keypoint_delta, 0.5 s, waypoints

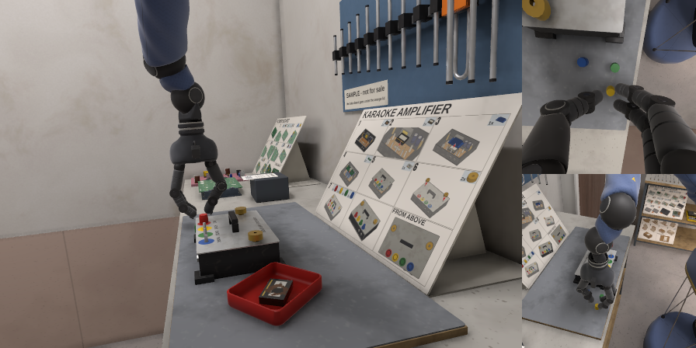R -164 192 767, 0 100 1, -98 0 -20, 17, tips 0 -21 176, 15 19 178, -15 19 178. Base. Camera 252, -1 16 99, 100 7 0

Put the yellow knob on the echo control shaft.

R501509500501500501501500501t500499500i500500500m500500500 B500500500
